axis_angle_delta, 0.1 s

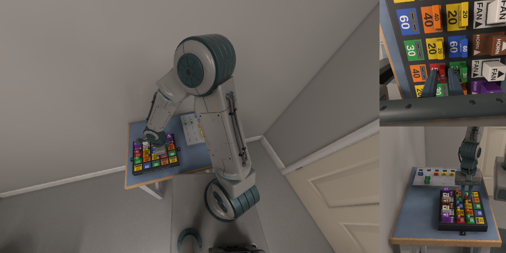R 301 282 55, 0 1 -100, 98 19 0, 20. Camera -3 147 709, 59 -3 -81, -5 -100 0

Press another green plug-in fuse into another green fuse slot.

position: 0.0 -0.1 1.4
